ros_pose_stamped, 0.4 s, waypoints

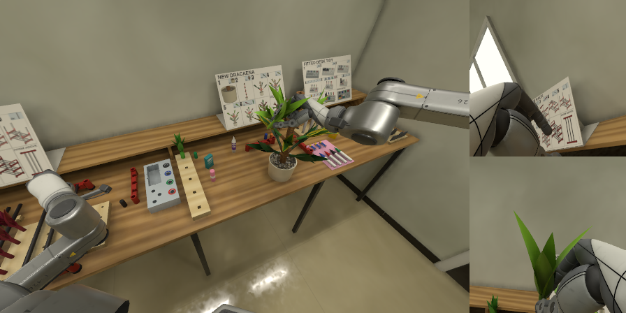R 617 -1 422, 10 73 -67, 80 35 49, 0, tips 17 40 134, 17 61 135, 7 49 68, -11 47 60. L 353 638 261, 34 64 -68, -15 -68 -72, 14, tips 15 -29 134, 17 -72 135, 7 -47 80, -11 -44 71. Base. Camera 134 20 713, 71 16 -69, 22 -98 0
right_pose: {position: {x: 0.6173, y: -0.0012, z: 0.4220}, orientation: {x: -0.428, y: -0.808, z: -0.379, w: 0.142}}
right_gripper: {position: 0.0000}
right_thumb: {thumb_x: 0.0168, thumb_y: 0.0401, thumb_z: 0.1341}
right_index: {index_x: 0.0173, index_y: 0.0611, index_z: 0.1347}
right_middle: {middle_x: 0.0071, middle_y: 0.0488, middle_z: 0.0680}
right_ring: {ring_x: -0.0107, ring_y: 0.0468, ring_z: 0.0604}
left_pose: {position: {x: 0.3529, y: 0.6376, z: 0.2609}, orientation: {x: -0.907, y: 0.138, z: -0.132, w: 0.375}}
left_gripper: {position: 0.0144}
left_thumb: {thumb_x: 0.0150, thumb_y: -0.0288, thumb_z: 0.1338}
left_index: {index_x: 0.0167, index_y: -0.0722, index_z: 0.1352}
left_middle: {middle_x: 0.0067, middle_y: -0.0466, middle_z: 0.0801}
left_ring: {ring_x: -0.0106, ring_y: -0.0437, ring_z: 0.0709}
base: {forward: 0.0000, left: 0.0000, turn_left: 0.000}

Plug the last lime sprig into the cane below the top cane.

right_pose: {position: {x: 0.7164, y: -0.1082, z: 0.3881}, orientation: {x: -0.437, y: -0.755, z: -0.477, w: 0.104}}
right_thumb: {thumb_x: 0.0148, thumb_y: 0.0509, thumb_z: 0.1299}
right_index: {index_x: 0.0190, index_y: 0.0521, index_z: 0.1318}
right_middle: {middle_x: 0.0070, middle_y: 0.0488, middle_z: 0.0679}
right_ring: {ring_x: -0.0106, ring_y: 0.0461, ring_z: 0.0607}
left_pose: {position: {x: 0.3531, y: 0.6370, z: 0.2612}, orientation: {x: -0.907, y: 0.138, z: -0.131, w: 0.375}}
left_gripper: {position: 0.0141}
left_thumb: {thumb_x: 0.0152, thumb_y: -0.0287, thumb_z: 0.1338}
left_index: {index_x: 0.0170, index_y: -0.0720, index_z: 0.1353}
left_middle: {middle_x: 0.0066, middle_y: -0.0467, middle_z: 0.0803}
left_ring: {ring_x: -0.0106, ring_y: -0.0430, ring_z: 0.0705}
base: {forward: -0.0001, left: 0.0000, turn_left: 0.000}
